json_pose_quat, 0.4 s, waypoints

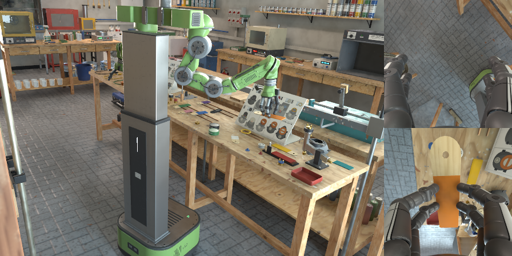R 262 -539 1054, 4 -9 -100, 99 -12 5, 27, tips 18 -21 146, 18 22 146, -18 22 146, -18 -24 147. L 213 612 1027, 9 30 -95, 52 -83 -21, 126, tips 18 74 147, 18 -74 147, -18 -74 147, -18 74 147. Base. Camera -1250 -1201 1574, 74 57 -37, 63 -78 5
{"right": {"position": [0.262, -0.539, 1.054], "rotation": [0.047, 0.749, 0.661, -0.012], "gripper": 0.027, "thumb": [0.018, -0.021, 0.146], "index": [0.018, 0.022, 0.146], "middle": [-0.018, 0.022, 0.146], "ring": [-0.018, -0.024, 0.147]}, "left": {"position": [0.213, 0.612, 1.027], "rotation": [0.132, -0.952, -0.262, -0.086], "gripper": 0.126, "thumb": [0.018, 0.074, 0.147], "index": [0.018, -0.074, 0.147], "middle": [-0.018, -0.074, 0.147], "ring": [-0.018, 0.074, 0.147]}, "base": [0.000, 0.000, 0.000]}

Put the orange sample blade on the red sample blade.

{"right": {"position": [0.274, -0.624, 0.921], "rotation": [0.006, 0.801, 0.599, -0.001], "gripper": 0.012, "thumb": [0.018, -0.014, 0.143], "index": [0.018, 0.009, 0.142], "middle": [-0.018, 0.008, 0.141], "ring": [-0.018, -0.008, 0.141]}, "left": {"position": [0.212, 0.610, 1.028]}}
